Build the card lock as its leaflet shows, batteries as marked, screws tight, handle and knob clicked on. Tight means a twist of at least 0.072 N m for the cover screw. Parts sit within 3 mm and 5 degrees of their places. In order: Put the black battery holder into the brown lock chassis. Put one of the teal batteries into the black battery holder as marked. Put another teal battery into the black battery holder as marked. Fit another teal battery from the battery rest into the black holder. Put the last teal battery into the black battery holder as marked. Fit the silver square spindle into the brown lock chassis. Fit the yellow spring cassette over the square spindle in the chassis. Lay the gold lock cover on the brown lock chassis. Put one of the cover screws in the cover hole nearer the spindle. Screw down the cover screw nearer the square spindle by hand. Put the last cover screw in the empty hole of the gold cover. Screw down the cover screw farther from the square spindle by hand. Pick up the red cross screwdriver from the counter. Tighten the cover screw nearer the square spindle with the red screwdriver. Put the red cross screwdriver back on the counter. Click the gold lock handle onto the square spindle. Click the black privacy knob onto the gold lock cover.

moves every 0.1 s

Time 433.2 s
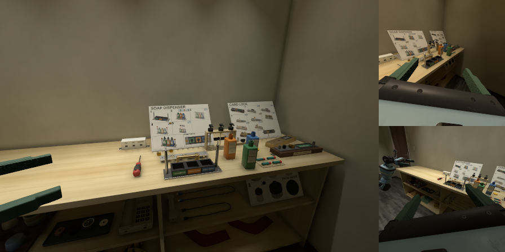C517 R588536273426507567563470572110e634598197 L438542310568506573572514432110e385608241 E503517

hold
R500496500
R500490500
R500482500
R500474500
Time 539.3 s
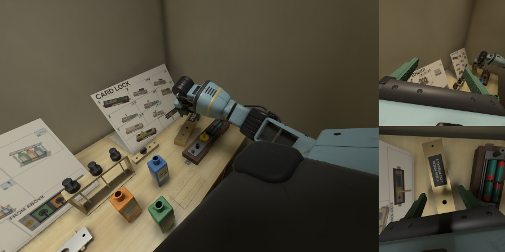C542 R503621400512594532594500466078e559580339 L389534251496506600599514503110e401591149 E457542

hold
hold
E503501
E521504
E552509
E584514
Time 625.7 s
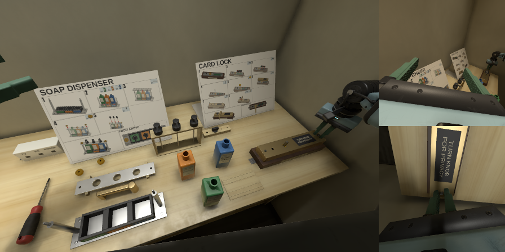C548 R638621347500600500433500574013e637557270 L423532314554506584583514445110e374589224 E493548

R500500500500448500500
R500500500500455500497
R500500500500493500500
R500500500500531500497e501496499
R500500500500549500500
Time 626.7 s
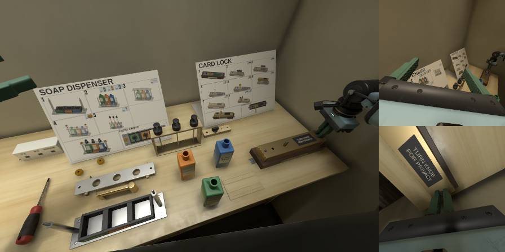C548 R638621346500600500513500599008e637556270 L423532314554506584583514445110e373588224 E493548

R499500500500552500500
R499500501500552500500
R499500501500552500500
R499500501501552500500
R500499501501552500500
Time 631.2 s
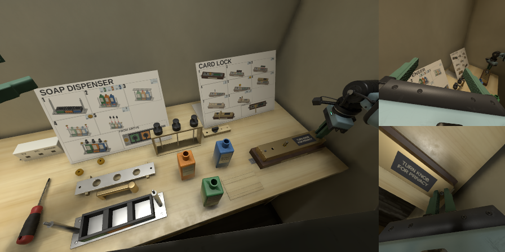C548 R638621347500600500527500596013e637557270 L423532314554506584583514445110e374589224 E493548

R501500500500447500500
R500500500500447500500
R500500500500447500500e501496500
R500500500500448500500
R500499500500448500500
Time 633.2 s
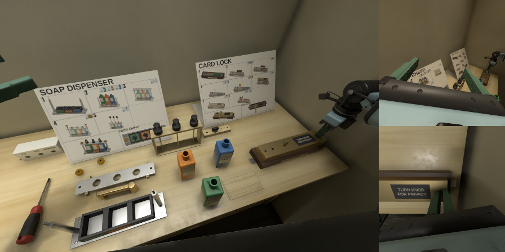C548 R638621346500600500591500542008e637557270 L423532314554506584583514445110e374589224 E493548

R499500501500545500505
R499500501501508500500
R500500501501469500500
R501500500500451500500
R501500500500447500500
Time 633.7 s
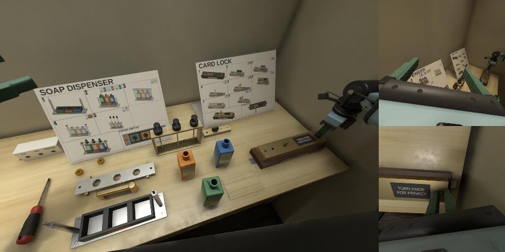C548 R638621347500600500577500564013e637557270 L423532314554506584583514445110e374589224 E493548

R500500500500447500500
R500500500500447500500
R500500500500447500500
R500500500500447500500
R500500500500447500500e501496500
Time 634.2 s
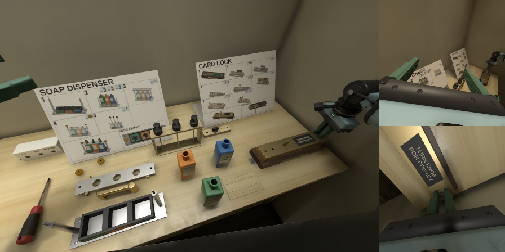C548 R638621347500600500497500600013e637557270 L423532314554506584583514445110e374589224 E493548

R500500500500448500500
R500499500500448500500
R501499500500447500500
R501500500500448500500
R500501500500455500497
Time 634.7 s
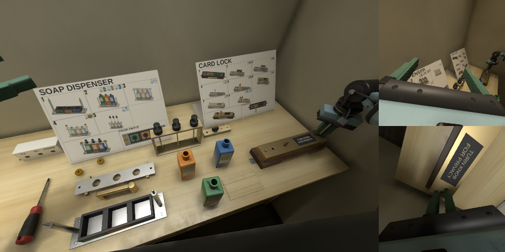C548 R638621346500600501410499543013e637556270 L423532314554506584583514445110e373588224 E493548

R500500500500492500497
R500500500500531500497
R500500500500549500500
R499500500500553500500
R499500500500553500500
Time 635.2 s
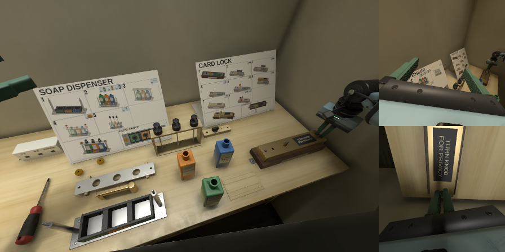C548 R638621346500600501454500589008e637556270 L423532314554506584583514445110e373588224 E493548

R499500500500553501500e500497501
R499500500500552501500
R499500500500552500500
R499500500500552500500
R499500501500552500500
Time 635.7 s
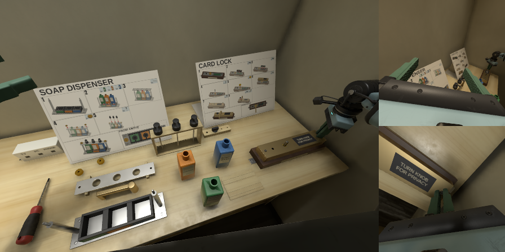C548 R638621346500600500551500586008e637556270 L423532314554506584583514445110e374589224 E493548

R499500501500553500500
R499500501500552500500
R499500501500553500500
R499500501501549500500
R499500501501530500500
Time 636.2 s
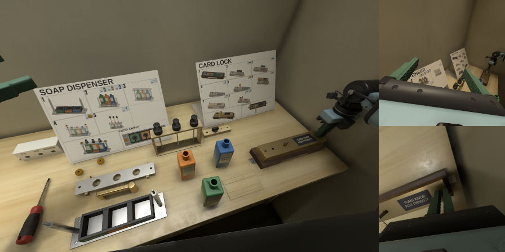C548 R638621346500600500599500515008e637557270 L423532314554506584583514445110e374589224 E493548

hold
hold
R500500501500500500500
hold
R500500501501499500505
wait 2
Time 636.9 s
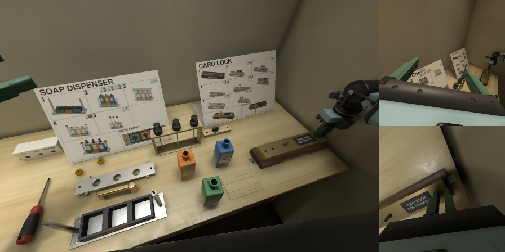C548 R638621346500600500600500506013e637557270 L423532314554506584583514445110e374589224 E493548

R500500500500500500500
R500500500500497500500
R500500500500479500500
R500500500500459500500
R500500500500451500500
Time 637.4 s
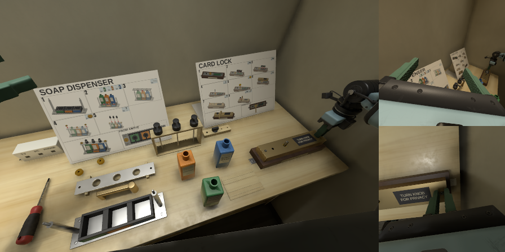C548 R638621346500600500593500537013e637557270 L423532314554506584583514445110e374589224 E493548

R500500500500449500500
R501500500500449500500
R501500500500449500500e500496501
R500500500500450500500
R500500500500450500500
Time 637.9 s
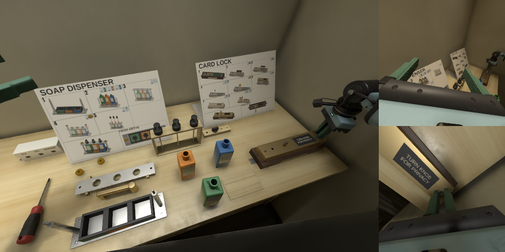C548 R638621347500600501512499599013e637556270 L423532314554506584583514445110e374589224 E493548

R500501500500450500500
R500500500500449500500
R500500500500449500500
R500500500500450500500
R500500500500450500500
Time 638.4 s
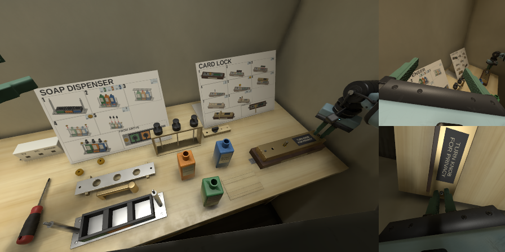C548 R638622347500600501425499566013e637557270 L423532314554506584583514445110e374589224 E493548

R500500500500454500500
R500500500500471500500
R500500500500490500500
hold
R500500500500500500497
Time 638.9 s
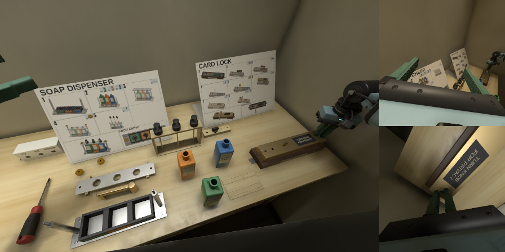C548 R638622347499600501406499535013e637557270 L423532314554506584583514445110e374589224 E493548

R500500500500501500497
R500500500500501500497
hold
R499500500500503500500
R499500500499521500500
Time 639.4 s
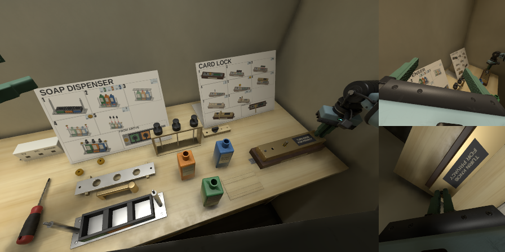C548 R638622347500600501409499542008e637557270 L423532314554506584583514445110e374589224 E493548

R500500500499541500497
R499500500500549500500
R499500500500550500500e501497499
R499500500500550500500
R499500500500550500500
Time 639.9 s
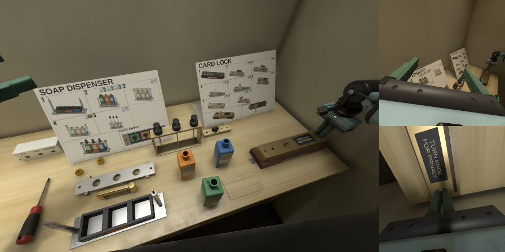C548 R638621346500600500480500598008e637556270 L423532314554506584583514445110e374589224 E493548

R499500500500551500500
R499500500500551500500
R499500500500550500500
R499500501500550500500
R499500501500551500500
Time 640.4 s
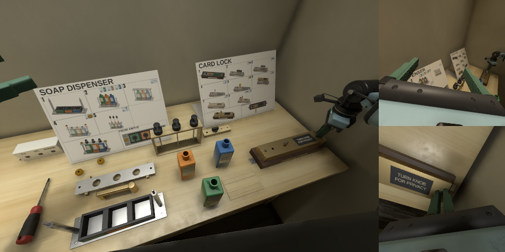C548 R638621346500600500569500572008e637557270 L423532314554506584583514445110e374589224 E493548

R500500500500551500500
R500500500500551500500
R500500500500548500500
R500500500500529500500
R500500499500510500500
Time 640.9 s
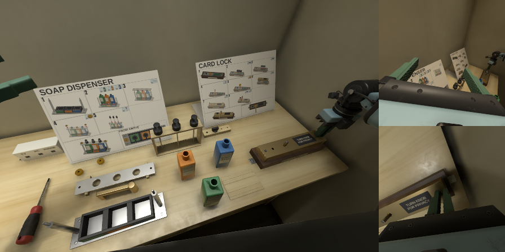C548 R638621347500600500600500506008e637557270 L423532314554506584583514445110e374589224 E493548

hold
hold
R500500500500500500512
hold
hold
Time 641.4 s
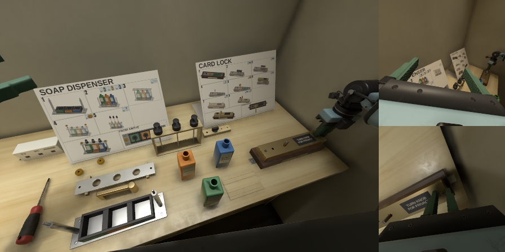C548 R638621347500600500600500506020e637557270 L423532314554506584583514445110e374589224 E493548

hold
R500496500
R500488500
R500477500
R500465500
R500463500
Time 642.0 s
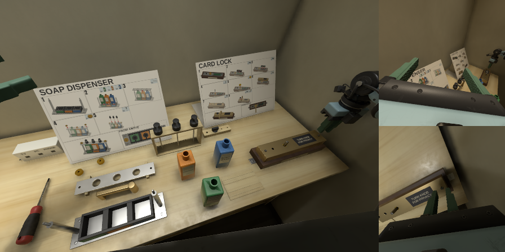C548 R638612346500600500600500506020e638555269 L423532314554506584583514445110e374589224 E493548

R500469500e502487499
R500482500
R500492500
hold
hold
hold
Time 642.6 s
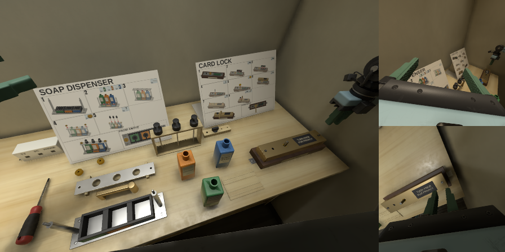C548 R638602346500600500600500506020e638551269 L423532314554506584583514445110e374588224 E493548

B499502500
B498504500
B497506500
B495508500
B494510500
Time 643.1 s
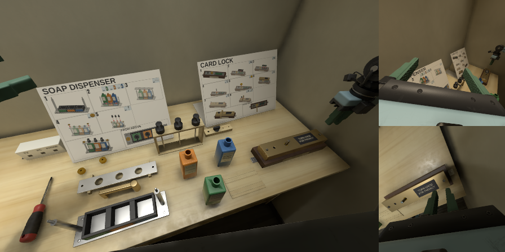C548 R638602346500600500600500506020e638551269 L423532314554506584583514445110e373588224 E493548

B494511500
B493513500
B492516500
B491518500
B490519500
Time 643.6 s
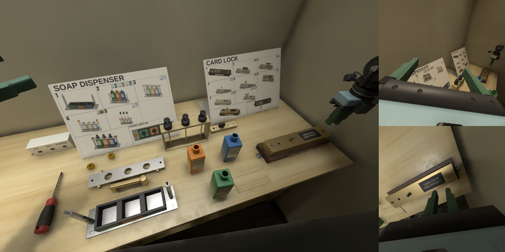C548 R638602346500600500600500506020e638551269 L423532314554506584583514445110e373588224 E493548

B489520500
B488522500
B487524500
B487526500
B486527500
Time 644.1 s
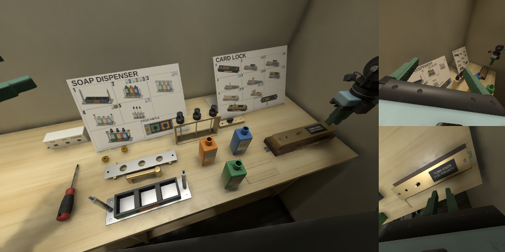C548 R638602346500600500600500506020e638551269 L423532314554506584583514445110e373588224 E493548

B485528500
B484530500
B483531500
B483532500
B482533500
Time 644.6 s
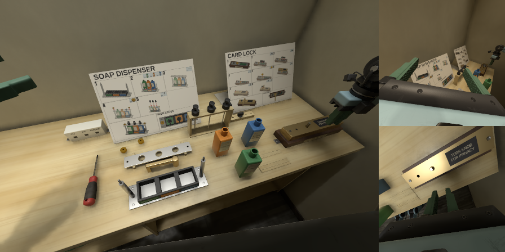C548 R638602346500600500600500506020e637551268 L423532314554506584583514445110e372588223 E493548

B482534500
B481536501
B481537501
B481537500
B480538499
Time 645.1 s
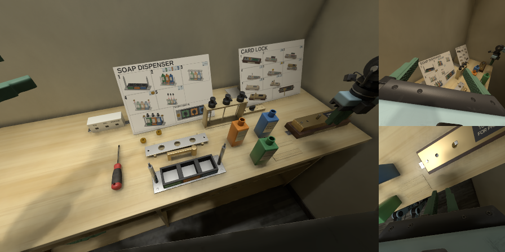C548 R638602346500600500600500506020e638551269 L423532314554506584583514445110e374588224 E493548

B479538500
B479539500
B480539500
B479540500
B479539500
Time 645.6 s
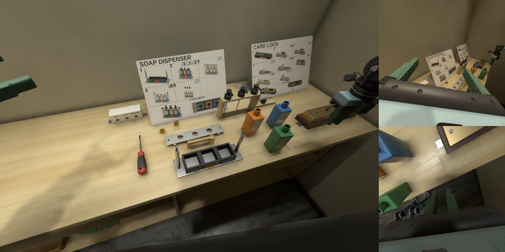C548 R638602346500600500600500506020e638551269 L423532314554506584583514445110e374588224 E493548

B479539500
B479540500
B479540500
B479540500
B479540500
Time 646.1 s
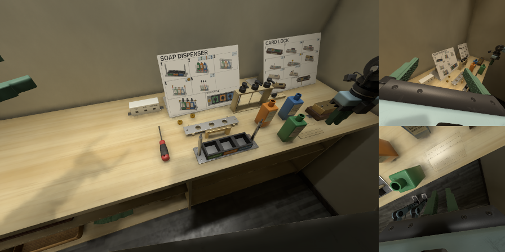C548 R638602346500600500600500506020e638551269 L423532314554506584583514445110e374588224 E493548

B479539500
B479538500
B480537500
B480537500
B481536501
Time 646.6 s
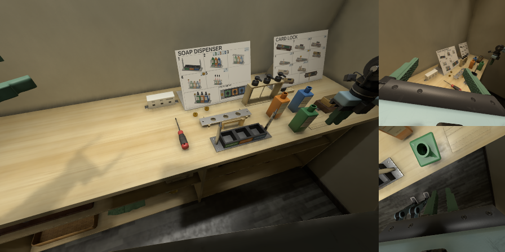C548 R638602346500600500600500506020e638551269 L423532314554506584583514445110e374588224 E493548

B481536501
B482535500
B483534499
B483533500
B483531500
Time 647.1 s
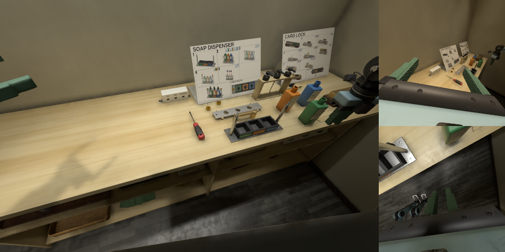C548 R638602346500600500600500506020e637551268 L423532314554506584583514445110e372588223 E493548

B484530500
B485529500
B485527500
B486526500
B487524500
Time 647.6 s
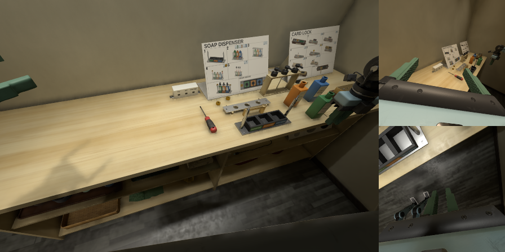C548 R638602346500600500600500506020e637551268 L423532314554506584583514445110e372588223 E493548

B488523500
B489521500
B490519500
B491518500
B492516500
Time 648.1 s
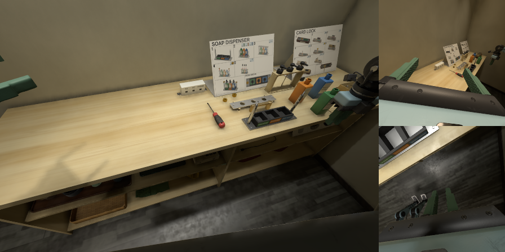C548 R638602346500600500600500506020e637551269 L423532314554506584583514445110e373588223 E493548

B492514500
B493512500
B495510500
B496508500
B497506500
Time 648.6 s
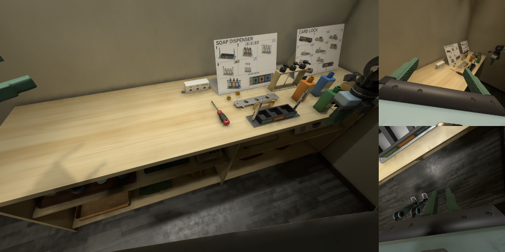C548 R638602346500600500600500506020e638551269 L423532314554506584583514445110e374588224 E493548

B498504500
B498502500
hold
hold
hold
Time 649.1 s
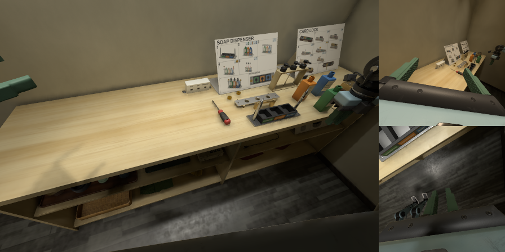C548 R638602346500600500600500506020e638551269 L423532314554506584583514445110e374588224 E493548

hold
hold
hold
R494498503501500500526
R486496507503499501500
R473493513506498502500
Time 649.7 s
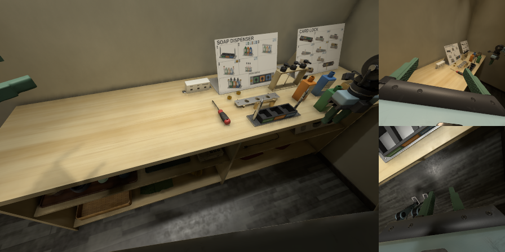C548 R635601348499600502600501507043e638551270 L423532314554506584583514445110e374588224 E493548

R463490518509497502500
R457488521510497503500
R454488522510496503500
R453490522511496503500
R453492523511497503500
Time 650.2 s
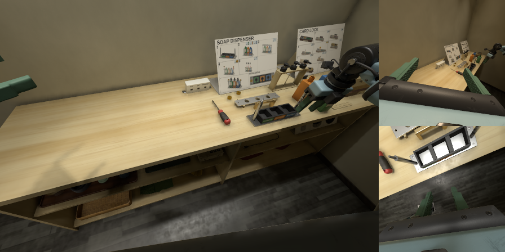C548 R611595359493598520599504514046e635552274 L423532314554506584583514445110e374588224 E493548

R454496522511497503500
R452498523512496502500
R452499523512496502500
R452500523512497503500
R455503521511497502500e486506514
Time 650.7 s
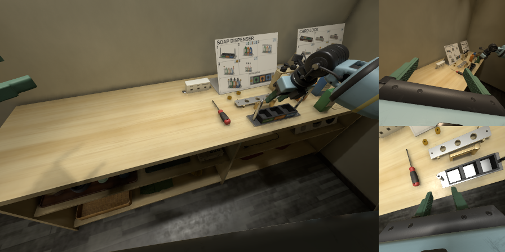C548 R585594371487591540598505521046e628556282 L423532314554506584583514445110e374588224 E493548

R456508521511497502500
R459516520511497502500
R462525518511497501500
R465529517510497501500
R465532516510498501500
